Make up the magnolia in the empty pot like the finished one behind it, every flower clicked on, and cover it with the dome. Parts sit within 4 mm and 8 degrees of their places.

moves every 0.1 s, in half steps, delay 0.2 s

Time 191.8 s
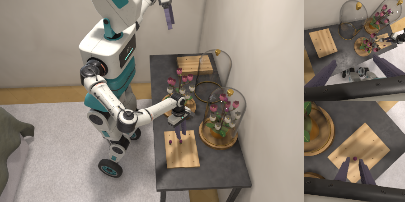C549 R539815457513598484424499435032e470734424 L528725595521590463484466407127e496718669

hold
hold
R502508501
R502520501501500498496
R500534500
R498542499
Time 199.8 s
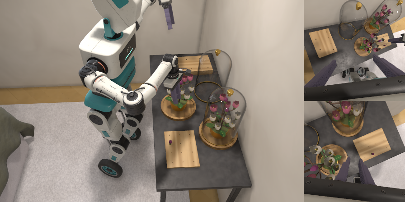C549 R532775486519598490452500412029e478713430 L529725595521590463484466407127e496718669

R478578423498470499500
R480580427498470499500
R482580434500472500503
R485580446500476500500
R490576467500486500500
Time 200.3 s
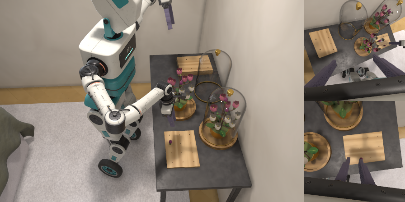C549 R526796464521598496480500402030e458724415 L528725595521590463484466407127e496718669

R496566485e494522501
R501548496e505514504
R500530500e508506503
R499514502498500499500e502506501
hold
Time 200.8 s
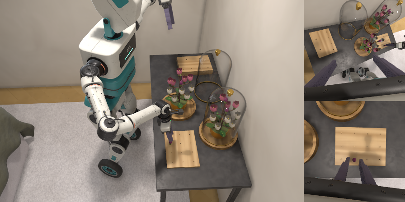C549 R524815455521598498491500400033e451731413 L528725595521590463484466407127e496718669

R500500500
hold
R500502500500500500497
R500508500
R500520500500500500496
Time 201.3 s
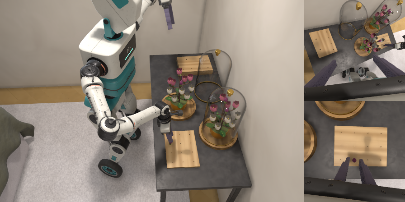C549 R524816455521598498491500400033e452732413 L528725595521590463484466407127e496718669

R500534500
R498544499502500501496
R500538497502500501497
R500526500500500500496
R500514500498500499496
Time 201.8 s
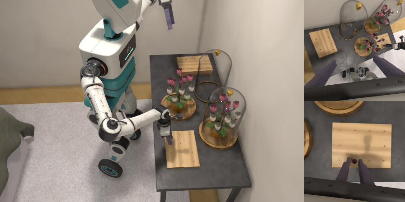C549 R524824455520598498491500400026e452735414 L528725595521590463484466407127e496718669

R500506500500500500496
R500502500500500500496
R500500500500500500496
R500500500500500500496
R500500500
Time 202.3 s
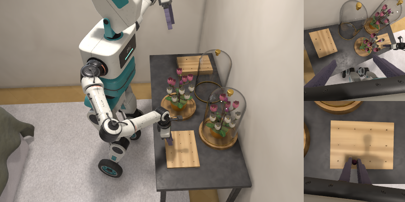C549 R524827455521598498491500400017e453736415 L528725595521590463484466407127e496718669

R500500500500500500496
hold
R500498500
R500488500
R500476500
R499456502
R498440509
R495434529
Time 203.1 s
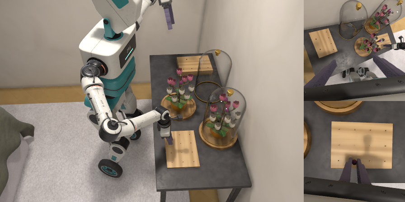C549 R524825455521598498491500400016e453735414 L528725595521590463484466407127e496718669

R491436551
R491432571
R492426584e547466518
R497424590
R504426591
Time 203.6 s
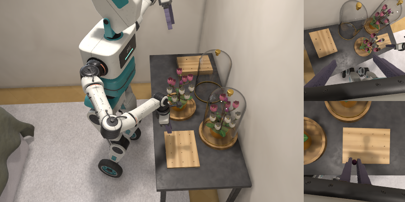C549 R522807466521598498491500400016e456729415 L528725595521590463484466407127e496718669

R512426590
R518426589
R520426590
R521426588
R522426590
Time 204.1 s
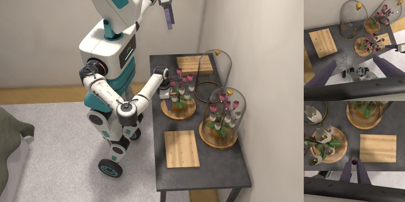C549 R524786490520598498491499400016e474719426 L528725595521591463484466407127e496718669

R525426589
R532428587
R537430583
R539436577
R538444569
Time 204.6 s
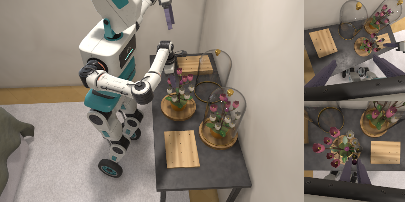C549 R531765515520598498491499400016e489708447 L528725595521591463484466407127e496718669

R532458554
R524476538
R515504524
R509526512
R505534504
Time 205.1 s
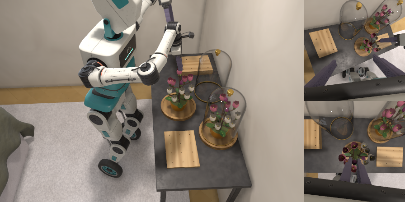C549 R540752532520598498491499400016e495700466 L528725595521591463484466407127e496718669

R502528501
R500516500
hold
hold
hold
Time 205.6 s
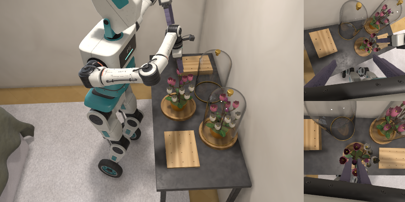C549 R541759534521598498491500400016e496703467 L528725595521590463484466407127e496718669

R498506499
R498512499
R500516500
R501516498
R500516500
R500516500
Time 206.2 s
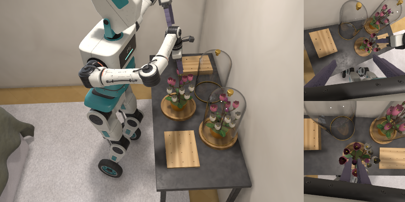C549 R541761533521598498491500400016e496704467 L528725595521590463484466407127e496718669

R500516500
R500516500
R500516500
R500518500
hold
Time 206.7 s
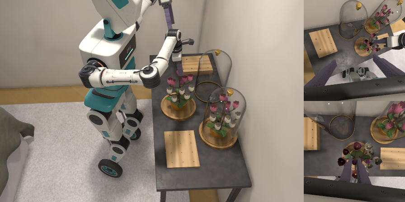C549 R541765533521598498491500400016e497706466 L528725595521590463484466407127e496718669

hold
R498510499
R496502499499500502510
R496502499499500502509
hold
hold
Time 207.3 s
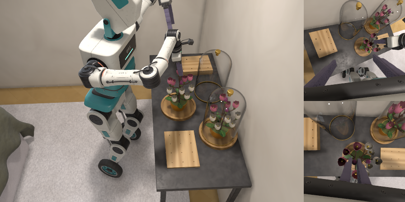C549 R540765533521598498491500400016e497706466 L528725595521590463484466407127e496718669

R500500500
hold
hold
hold
R500488500 L509502494502500497500
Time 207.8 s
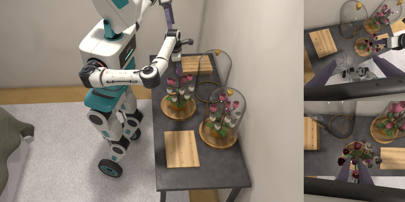C549 R540765533521598498491500400025e497706466 L528725595521590463484466407127e496718669

R500474500 L521506488503500492490
R500454500 L537512478504500488500
R498438496500500500506 L553516470505500484477
R492438481503500500500 L571520459507500478500
R482446464506502499522 L586522450508500473464
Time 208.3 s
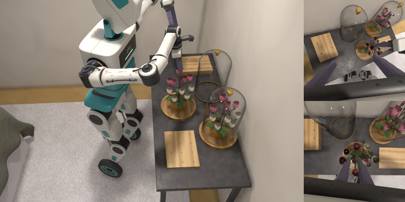C549 R540757533521598498491500400025e496703467 L535727591527590466481470407127e498717668

R470458440510502497500 L593524443510502470500
R460466420512504497516 L598524444510502467487
R452466408512504497500 L599522442508500466500e544490468
R450464404512504497517 L599522442507500468488
R448466403514504498500 L595522444507502468500
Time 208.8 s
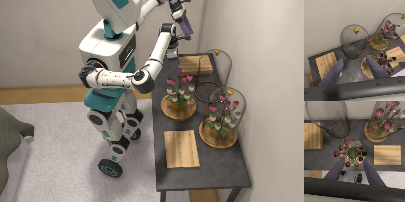C549 R533744518524597505489508401064e489699452 L559733577549583473474484405079e510714661

R449466401514504498517 L590522448506502469492
R449464401514504495500 L578516453505500474500
R451464403514504495516 L561512463504500478497
R451466403514504498500 L542508474502500484500
R453466407512504497511e400520447 L526506485503500490500
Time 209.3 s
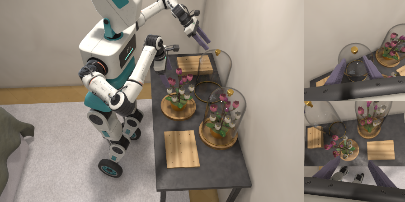C549 R519734492529594517486522403108e468704424 L583739563569569477471497404056e523715650

R457472420510504497500e409512461 L512502494
R465476436508502499504 L504500498
R478482456506502499500 L502498501498500499500
R486490472503502500500 L502500501
R494496485
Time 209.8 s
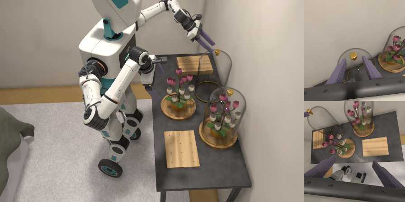C549 R508726470533591527484533407128e443709411 L588740560573565478470501404056e526716647

hold
hold
hold
L508508499500500500497
L518516496500498500491
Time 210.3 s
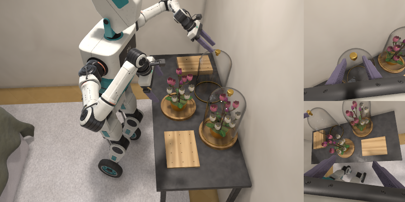C549 R507725467533590527484534407128e439710410 L588740560573564478470500404056e526716647

L530528493
L540534490500500500488
L534530491e506502492
L524520495e504500495
L511508498
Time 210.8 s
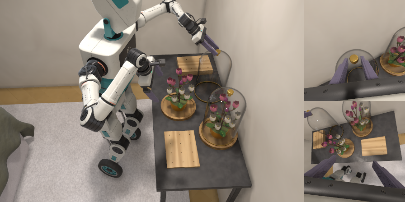C549 R507725467533591527484533407128e439710410 L595746559573565478471501404044e527718645

hold
hold
L500500500498500499460
L500500500500500500460
L500500500500500500460
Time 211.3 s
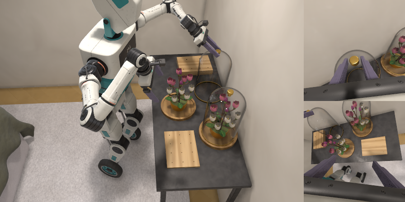C549 R507725467533591527484533407128e439710410 L597748558573564478471500404044e528718644

hold
L500500500500500500460
L499500502500500500490
L499500502500500500490
L499500502500500500490
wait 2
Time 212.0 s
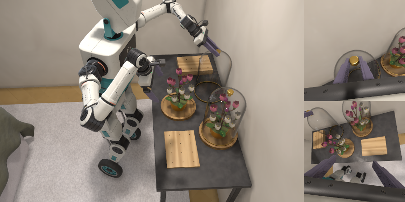C549 R507725467533591527484533407128e439710410 L597748558573564478471500404031e528718645

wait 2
L500492500
L500482500
L500464500
L500442500
L498420499
L494404498
R497500500 L496394499
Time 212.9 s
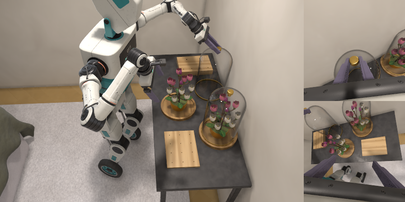C549 R507725467533591527484533407128e440710410 L597742559572566479471501404031e529716643

L497390500e506462482
L497388500e503456482
L497384498e504450475
L494384498
L491386496
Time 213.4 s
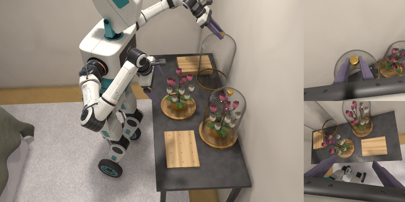C549 R507725467533591527484533407128e440710410 L597715559572566478471500404031e531707638

L482388491498502496500
L472390484498504496500
L460396477498506496500e491448468
L447402470498510496500e487448470
L437412465498510496500e486452472
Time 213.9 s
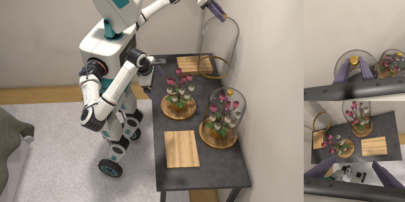C549 R507725467533591527484533407128e440710410 L593687556572566477469501405031e532693628

L429420461498510496500e485456471
L423432457498510496500e482456471
L418442453500510497500e471450478
L415450453500510497500e461444485
L414454455500510497500e461448485
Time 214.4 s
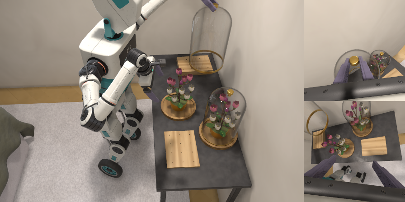C549 R507725467533591527484533407128e439710410 L575668545570565470460500408031e528679619

L418466456500510497500e468460486
L424482458500510497500e469466491
L431500463500508497500e477478498
L437514467500506497500e488490496
L446520472501506498500e496496495
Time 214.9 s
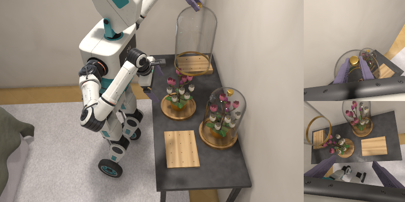C549 R507725467533591527484533407128e439710410 L554661532566565463451500413031e519667614

L458516479501506498500e498498496
L470508487e498498499
L480502493500502497500e499500502
L490498497e499500502
Le500500503
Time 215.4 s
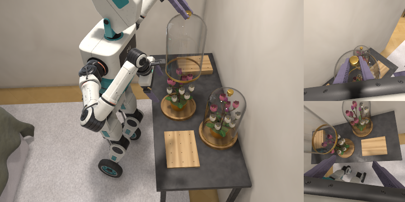C549 R507725467533591527484533407128e440710410 L543667526565565460448500415031e518665612

hold
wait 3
L496490502
hold
hold
L494492501497500498500
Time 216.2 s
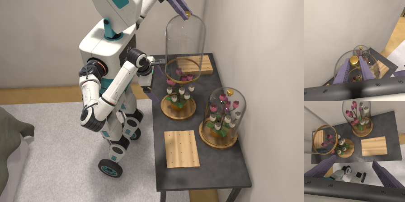C549 R507725467533591527484533407128e440710410 L542667526565565460447501415031e518665612

hold
hold
L499502502501500498500
L499512502
L499528502502500501500
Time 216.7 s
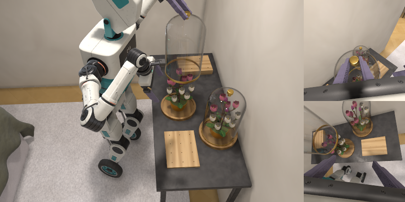C549 R507725467533591527484533407128e440710410 L542667526565565460447500415031e517665612

L497542500
L497560500e517522518
L497570500500500500500e517524520
L499578502e518526519
L496578502e518526516
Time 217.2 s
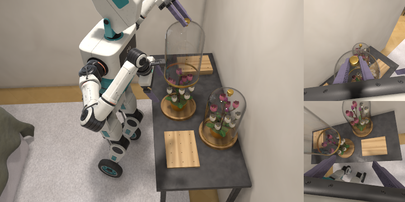C549 R507725467533591527484533407128e440710410 L542678526564566460447500415031e521669615

L496578502e518526513
L496578502e517526510
L498578503e516528509
L497578500e515526506
L497578500e516526502
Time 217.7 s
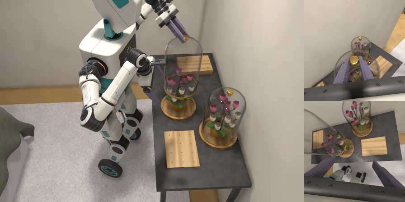C549 R507725467533591527484533407128e439710410 L542702526564566460447500415031e527678620

L496578502e517526500
L496576502e517526498
L499570502e516526495
L499560502e513522492
L497548500e510518493
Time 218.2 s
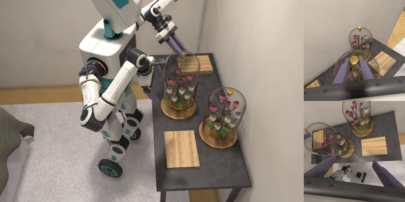C549 R507725467533591527484533407128e439710410 L542726526564566461447500415031e531686620

L497530500e506512495
L497514500e504506498
Le501500498
L496494502
hold
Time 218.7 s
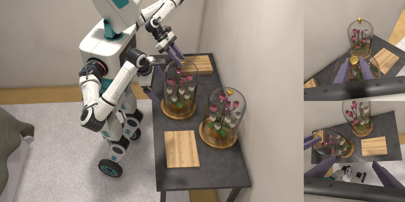C549 R507725467533591527484533407128e440710410 L542740526564566461447500415031e535691618

hold
L498492499
hold
hold
hold
hold
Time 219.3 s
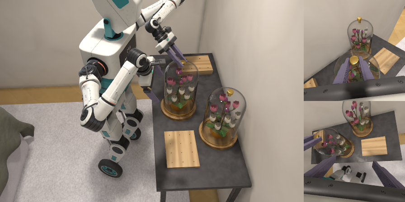C549 R507725467533591527484533407128e439710410 L542740525564567461447500415031e535691618

R499508502e500510500 L497500500e497502500
R499520502e500522500 L497514500e497516500
R498526499e500530500 L497520500e497524500
R498520499e500522500 L497512500e497518500
hold
hold
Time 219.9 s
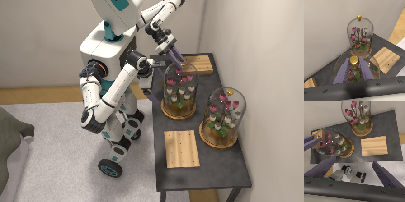C549 R507729467533591527484533407128e439714410 L542744525564567461447500415031e535695618

hold
hold
L498502499500500500525
hold
hold
hold
